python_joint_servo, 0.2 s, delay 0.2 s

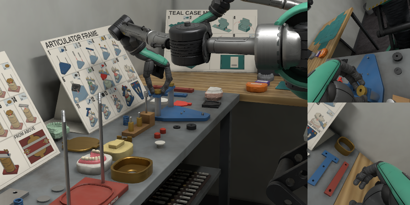R joints 124 88 -103 106 81 -65 20, 521 -428 174, 1 -1 -100, 100 -1 1, 30, tips 15 24 124, 24 69 125, 6 70 125, -10 40 66, -22 39 59. L joints 97 2 -83 42 120 -101 -100, 533 -32 100, -1 -1 -100, 81 59 -1, 16, tips 15 -30 125, 23 -61 125, 6 -60 125, -10 -43 56, -22 -42 51. Torso joints 202. Base. Camera -33 1378 479, 37 -89 -27, -93 -38 -1
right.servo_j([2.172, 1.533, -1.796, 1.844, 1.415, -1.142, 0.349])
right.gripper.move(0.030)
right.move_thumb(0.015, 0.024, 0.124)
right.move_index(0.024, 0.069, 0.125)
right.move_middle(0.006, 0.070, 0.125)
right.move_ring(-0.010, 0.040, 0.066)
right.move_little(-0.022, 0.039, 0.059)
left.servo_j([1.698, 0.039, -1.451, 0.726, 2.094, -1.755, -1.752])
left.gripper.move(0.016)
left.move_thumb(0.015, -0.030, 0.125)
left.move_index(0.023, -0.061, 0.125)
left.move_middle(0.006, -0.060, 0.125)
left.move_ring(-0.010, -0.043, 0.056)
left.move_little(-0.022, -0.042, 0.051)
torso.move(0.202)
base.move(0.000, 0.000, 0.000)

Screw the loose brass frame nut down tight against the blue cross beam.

right.gripper.move(0.031)
right.move_ring(-0.010, 0.041, 0.065)
right.move_little(-0.021, 0.039, 0.059)
left.servo_j([1.696, 0.068, -1.448, 0.776, 2.091, -1.721, -1.698])
left.gripper.move(0.022)
left.move_thumb(0.014, -0.027, 0.125)
left.move_index(0.023, -0.064, 0.125)
left.move_middle(0.006, -0.064, 0.125)
left.move_ring(-0.011, -0.044, 0.055)
